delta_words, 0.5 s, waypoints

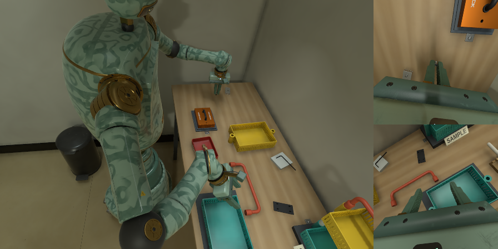R 225 719 343, 63 77 -13, -19 -1 -98, 69. L 228 781 1010, 1 100 -2, -100 1 4, 7. Base. Camera 861, 5 73 68, 100 -7 0

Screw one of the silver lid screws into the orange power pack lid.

R right 0 L left 69 down 1 near 89 cw 14 close 7 B500500500
